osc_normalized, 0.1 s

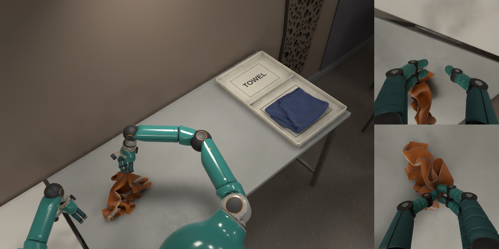R 599 -4 942, 0 34 -94, 100 0 0, 0, tips 0 -3 142, 12 8 145, -12 6 145. L 546 276 912, 0 -10 -100, 95 32 -3, 33, tips 0 25 145, 12 -25 147, -12 -25 147. Base. Camera -372 207 2367, 55 -32 -77, -58 -81 -7

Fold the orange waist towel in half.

[0.000, 0.000, 0.000, 0.000, 0.000, 0.000, 1.00, 0.000, 0.000, 0.000, 0.000, 0.000, 0.000, 0.000, 0.000, 0.000, 0.013, -0.029, -0.006, 0.000, 0.000, 0.014, 0.49, 0.000, 0.000, 0.000, 0.000, 0.000, 0.000, 0.000, 0.000, 0.000, 0.000, 0.000, 0.000]
